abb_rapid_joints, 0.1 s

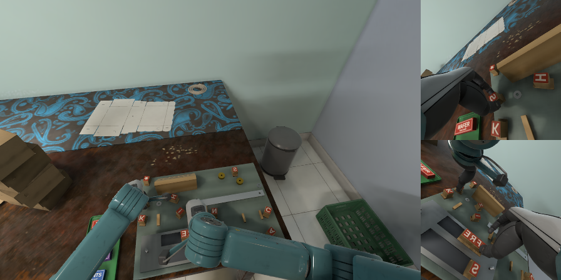R joints 23 14 -67 113 -12 -93 67, 352 -14 840, 0 0 -100, 100 0 0, 20, tips 15 22 124, 16 71 125, 6 44 74. L joints 19 13 -37 93 -12 -76 58, 480 156 789, -1 0 -100, -94 -34 0, 6, tips 15 -32 124, 16 -62 125, 6 -44 64. Torso joints 362. Base. Camera 129 -14 1420, 69 -12 -72, -18 -98 0
T_ROB_R: MoveAbsJ [23.4,14.0,-67.1,113.3,-11.7,-93.4,66.7], vmax, fine, tool0;
T_ROB_R: g_MoveTo 20.2;
T_ROB_R: Set_thumb [14.9,22.2,124.2];
T_ROB_R: Set_index [15.6,71.1,125.3];
T_ROB_R: Set_middle [6.5,43.6,74.1];
T_ROB_L: MoveAbsJ [19.4,13.4,-36.7,92.9,-11.6,-76.4,58.0], vmax, fine, tool0;
T_ROB_L: g_MoveTo 6.2;
T_ROB_L: Set_thumb [15.4,-31.6,123.7];
T_ROB_L: Set_index [16.1,-61.5,125.0];
T_ROB_L: Set_middle [6.1,-44.0,63.9];
Set_torso [362.4];
Set_base [0.0,0.0,0.0];

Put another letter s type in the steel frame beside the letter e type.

T_ROB_R: g_MoveTo 19.7;
T_ROB_R: Set_thumb [14.7,22.3,124.2];
T_ROB_R: Set_index [15.6,71.0,125.2];
T_ROB_R: Set_middle [6.5,43.7,74.2];
T_ROB_L: g_MoveTo 0.0;
T_ROB_L: Set_thumb [15.4,-36.6,122.7];
T_ROB_L: Set_index [16.1,-57.5,124.0];
T_ROB_L: Set_middle [6.0,-44.8,63.1];
Set_base [-0.2,0.0,0.0];
